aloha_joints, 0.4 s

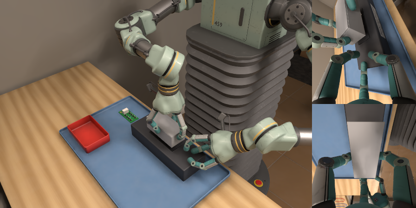R joints 79 -1 -84 83 -141 115 74, 469 92 122, 0 0 -100, -87 50 0, 66, tips 0 -36 145, 35 22 146, -40 23 146. L joints 17 56 -31 116 -113 53 -164, 461 189 81, 41 -71 -58, -89 -18 -41, 25, tips 0 20 147, 18 -10 147, -18 -10 147. Torso joints 408. Base. Camera 882 572 725, -47 -62 -62, -77 63 -4
[0.297, 0.970, -0.548, 2.025, -1.981, 0.917, -2.866, 0.17, 0.000, 0.020, 0.147, 0.018, -0.010, 0.147, -0.018, -0.010, 0.147, 1.375, -0.010, -1.468, 1.453, -2.455, 2.014, 1.297, 0.46, 0.000, -0.036, 0.145, 0.035, 0.022, 0.146, -0.040, 0.023, 0.146, 0.408, 0.000, 0.000, 0.000]

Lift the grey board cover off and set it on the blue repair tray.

[0.297, 0.970, -0.548, 2.025, -1.982, 0.917, -2.866, 0.17, 0.000, 0.020, 0.147, 0.018, -0.010, 0.147, -0.018, -0.010, 0.147, 1.442, -0.010, -1.448, 1.464, -2.415, 2.059, 1.285, 0.36, 0.000, 0.000, 0.128, -0.009, -0.007, 0.118, 0.007, -0.002, 0.122, 0.408, 0.000, 0.000, 0.000]
